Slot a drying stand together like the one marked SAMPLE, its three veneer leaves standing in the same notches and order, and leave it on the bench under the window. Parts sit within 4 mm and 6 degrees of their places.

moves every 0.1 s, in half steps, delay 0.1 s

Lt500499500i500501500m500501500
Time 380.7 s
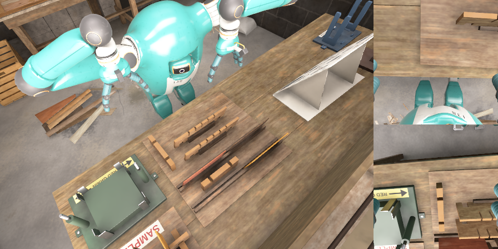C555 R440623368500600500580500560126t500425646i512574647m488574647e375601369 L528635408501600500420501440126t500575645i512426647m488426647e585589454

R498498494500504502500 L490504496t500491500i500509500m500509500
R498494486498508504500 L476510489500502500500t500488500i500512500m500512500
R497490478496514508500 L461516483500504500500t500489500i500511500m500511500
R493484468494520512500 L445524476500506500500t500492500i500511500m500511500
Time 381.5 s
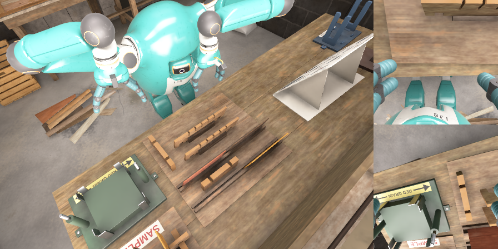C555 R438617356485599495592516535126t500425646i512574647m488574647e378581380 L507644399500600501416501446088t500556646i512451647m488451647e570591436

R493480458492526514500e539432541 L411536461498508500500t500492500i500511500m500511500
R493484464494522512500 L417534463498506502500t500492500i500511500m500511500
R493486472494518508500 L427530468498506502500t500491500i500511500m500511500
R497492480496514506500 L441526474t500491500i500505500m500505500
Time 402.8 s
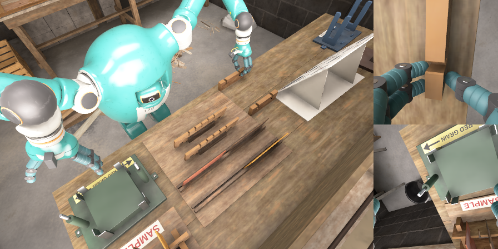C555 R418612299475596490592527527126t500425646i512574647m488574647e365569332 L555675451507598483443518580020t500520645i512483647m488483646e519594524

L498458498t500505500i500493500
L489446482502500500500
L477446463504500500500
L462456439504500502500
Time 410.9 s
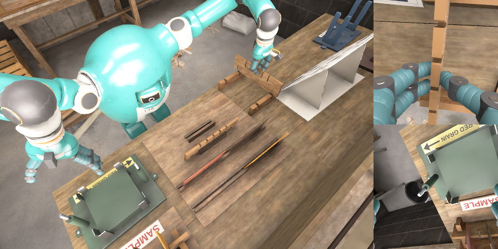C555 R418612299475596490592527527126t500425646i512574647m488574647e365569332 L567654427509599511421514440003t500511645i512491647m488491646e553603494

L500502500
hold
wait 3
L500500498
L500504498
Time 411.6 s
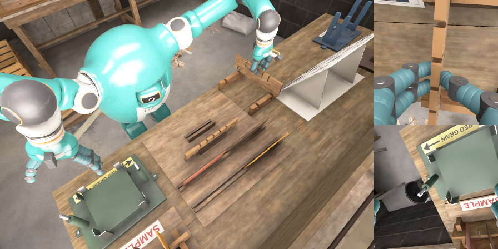C555 R418612299475596490592527527126t500425646i512574647m488574647e365569332 L567654427510599511421514440003t500511645i512491647m488491646e553603494

L500508500
L500510500
L500512500
L500512500
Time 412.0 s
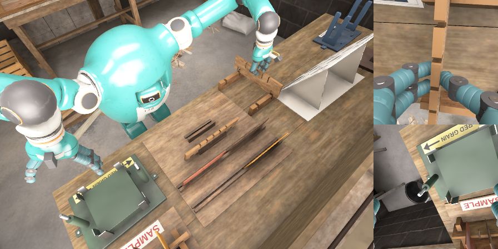C555 R418612299475596490592527527126t500425646i512574647m488574647e365569332 L568656427510599511421514440003t500511645i512491647m488491646e553604494

hold
L500504502
hold
L500502500
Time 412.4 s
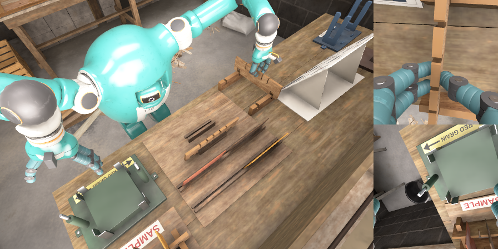C555 R418612299475596490592527527126t500425646i512574647m488574647e365569332 L567657427510599511421514440003t500511645i512491647m488491646e553604494

hold
L500506500
L500510500
L500512502e498496500
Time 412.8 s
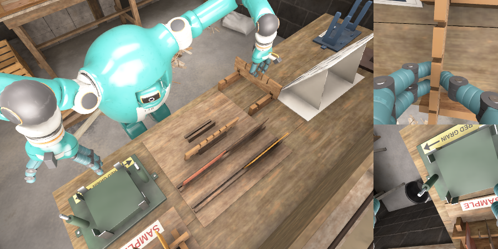C555 R418612299475596490592527527126t500425646i512574647m488574647e365569332 L567658427510599511421514440003t500511645i512491647m488491646e553604494

L500514502e498496500
L500514500e498496502
L500514500e500500502
L500514500
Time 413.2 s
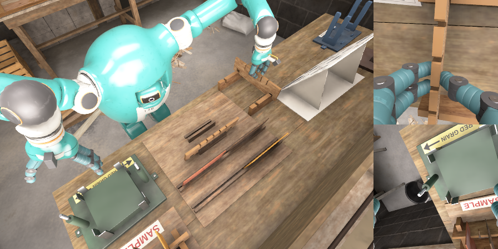C555 R418612299475596490592527527126t500425646i512574647m488574647e365569332 L567660427510599511421514440003t500511645i512491647m488491646e553603494

L500516502
L500516502
L500510500
hold
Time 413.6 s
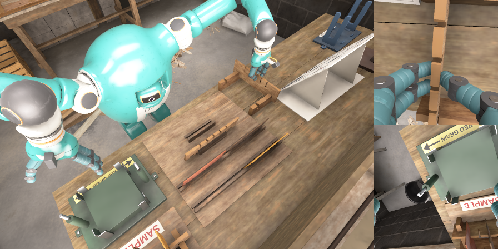C555 R418612299475596490592527527126t500425646i512574647m488574647e365569332 L567663427510599511421514440003t500511645i512491647m488491646e553604495

hold
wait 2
L500502498
L500506498
L500510500t500480490i500520491
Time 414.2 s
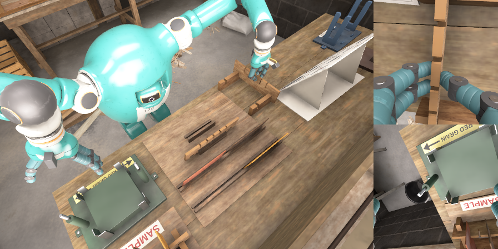C555 R418612299475596490592527527126t500425646i512574647m488574647e365569332 L567664427510599511421514440003t500511645i512491647m488491646e553604494

L498512500
L498514500
L500508500
hold
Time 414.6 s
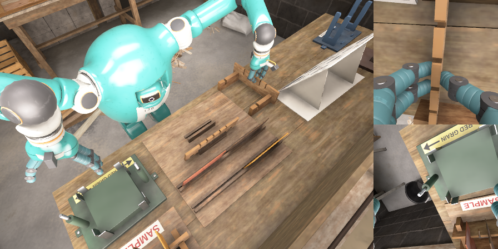C555 R418612299475596490592527527126t500425646i512574647m488574647e365569332 L567666427510599511421514440003t500511645i512492647m488491646e553604494

hold
hold
L500502502
L500508502498500502500
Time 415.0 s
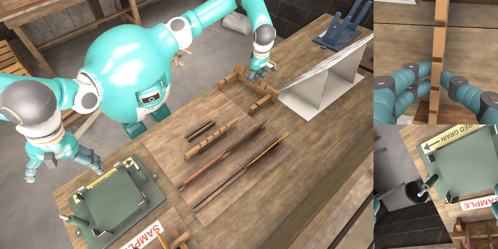C555 R418612299475596490592527527126t500425646i512574647m488574647e365569332 L567666427510599511421514440003t500511645i512492647m488491646e553605494

L500512502496500502500
L500510502
L500510500
hold
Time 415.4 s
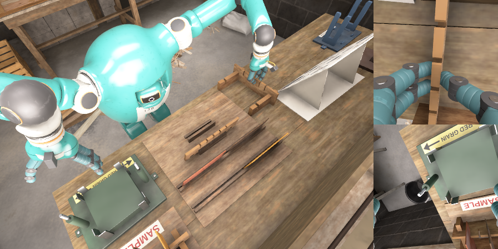C555 R418612299475596490592527527126t500425646i512574647m488574647e365569332 L567668427509599509421513440003t500511645i512492647m488491646e552605495

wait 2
Lt500489496i500510496m500508497
L500504500t500499500i500501500m500501500
Lt500502500i500499500m500499500
L500502500t500503500i500498500m500498500
L500498500t500503499i500497499m500497499
L500488500t500507500i500490500m500492500
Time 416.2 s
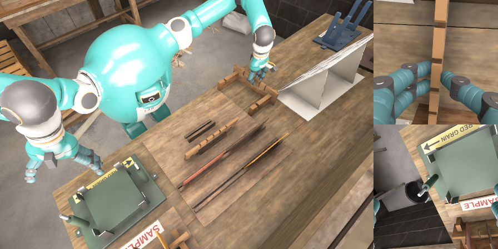C555 R418612299475596490592527527126t500425646i512574647m488574647e365569332 L567668427509599509421513440008t500514646i512489647m488489646e552605495

L500470500t500513500i500485499m500486500
L498456498500498500500t500511500i500487500
L488454486498488500500t500506500
L477460469498476500500t500502500i500497500
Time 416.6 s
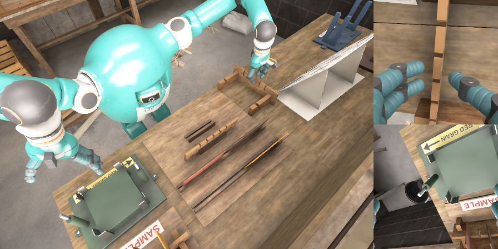C555 R418612299475596490592527527126t500425646i512574647m488574647e365569332 L567661427509599509422512438033t500526645i512476647m488476646e552604495

L467470453498468502500
L460480443498464502500
L456488441498464500500e524502441
L454490439496464500500e520498439
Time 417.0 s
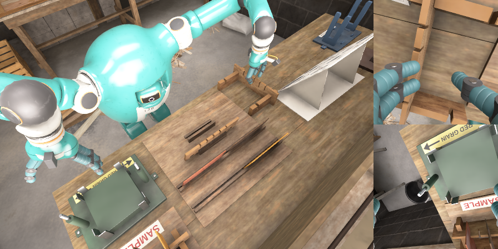C555 R418612299475596490592527527126t500425646i512574647m488574647e365569332 L559655416507599509439511421036t500527646i512474647m488474646e558604483

L456492439496462500500e518500435
L456494439496462500500e514496434
L454494439496462502500e512498434
L454492439496464502500e508496432
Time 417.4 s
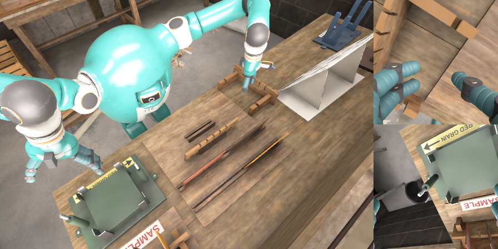C555 R418612299475596490592527527126t500425646i512574647m488574647e365569332 L550654403505600507463509407036t500527646i512474647m488474646e561604469

L456494439498464500500e506498430
L456496439498462500500e502498428
L456494441496462500500
L456492441496464500500
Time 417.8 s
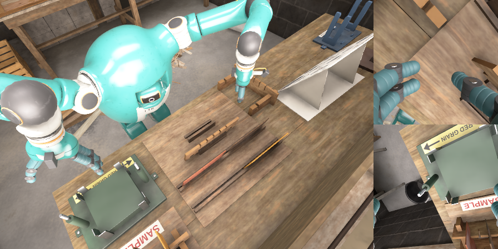C555 R418612299475596490592527527126t500425646i512574647m488574647e365569332 L540652389503600506490507401036t500527646i512474647m488474646e561603454

L454494439496464500500
L454494439496462502500
L456494439496462502500
L456494439496462500500
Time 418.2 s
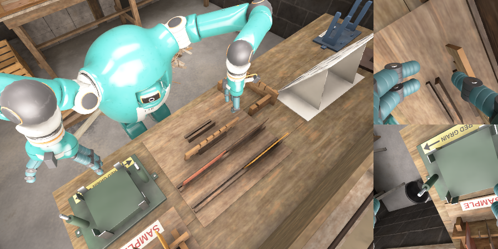C555 R418612299475596489592527527126t500425646i512574647m488574647e365569332 L530651376501600504518504402036t500527646i512474647m488474646e559602439

L456494439496464500500
L456496441496464500500e474484441
L458500445496466500500
L464502451496470500500
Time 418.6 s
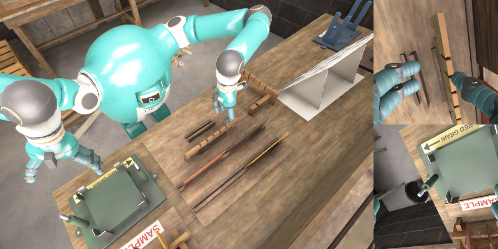C555 R418612299475596490592527527126t500425646i512574647m488574647e365569332 L521650363501600502543501410036t500527646i512474647m488474646e553599426

L471508459498474500500
L479514469498480500500
L487518482498488500500
L494520494
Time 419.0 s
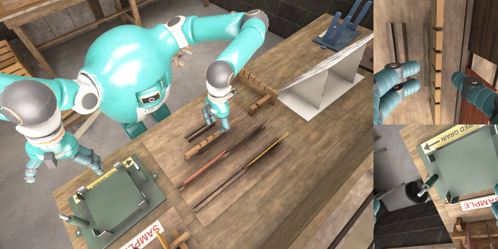C555 R418612299475596490592527527126t500425646i512574647m488574647e365569332 L515652355501600501558500419036t500527646i512474647m488474646e550600419

L500514500
hold
hold
hold
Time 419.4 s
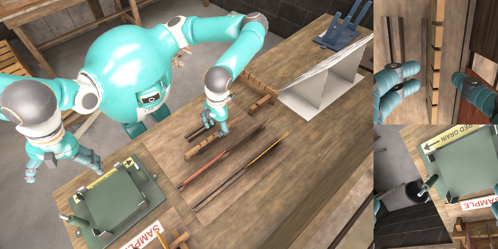C555 R418612299475596490592527527126t500425646i512574647m488574647e365569332 L515654354501600500559500419036t500527646i512474647m488474646e550601419

L500522500t500495500i500505500m500504500
L502542502
L502544502t500495500i500505500m500504500
L500534500500498500500t500495500i500505500m500504500
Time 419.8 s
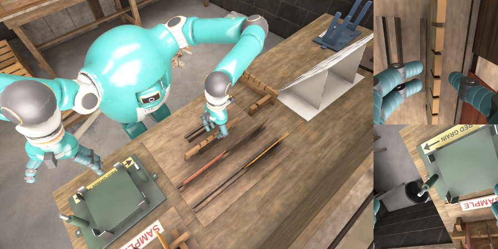C555 R418612299475596490592527527126t500425646i512574647m488574647e365569332 L515661355501600500559500419027t500522645i512479647m488478646e551604419

L500526500t500495500i500505500m500504500
L500518500t500495500i500505500m500504500
L500512500t500495500i500505500m500504500
L500506500t500495500i500505500m500504500
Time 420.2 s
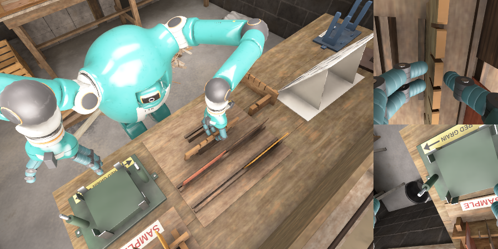C555 R418612299475596490592527527126t500425646i512574647m488574647e365569332 L515665355501600500560500420016t500516645i512484647m488482646e552606418

L500502500t500495500i500505500m500504500
Lt500495500i500505500m500504500
Lt500495500i500505500m500504501
Lt500501500i500501500m500504501
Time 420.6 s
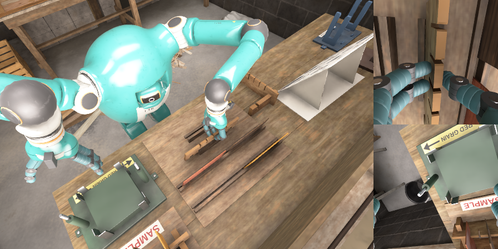C555 R418612299475596490592527527126t500425646i512574647m488574647e365569332 L515665355501600500560500420007t500512646i512488647m488487647e552607418

Lt500501499m500505500
Lt500493497i500506497m500503498
L500498500t500483493i500512495m500508496
L500478498t500477489i500517492m500514493
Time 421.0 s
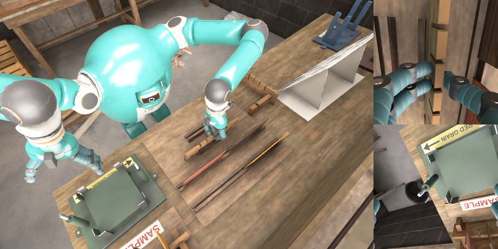C555 R418612299475596490592527527126t500425646i512574647m488574647e365569332 L515665355501600500560500420005t500511645i512489647m488488647e552607418

L500456500500502500500t500478488i500519491m500516492
L504446506500510500500t500479489m500517492
L509448516500518500500i500520491
L519460531500528500500
